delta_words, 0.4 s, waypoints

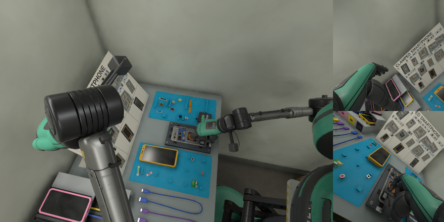R 149 741 332, 0 100 0, -98 0 21, 10, tips 18 29 107, 18 65 108, 7 43 68, -10 42 60, -22 40 55. L -181 364 161, 0 100 0, 94 0 -35, 96, tips 15 12 123, 21 -106 124, 4 -106 125, -13 -107 122, -28 -104 102. Base. Camera 1617, -1 84 55, 100 1 0

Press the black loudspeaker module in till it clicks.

R right 1 up 3 away 4 close 1t500500500i500500500m500500505r500499504l500500503 L right 0 B500500500
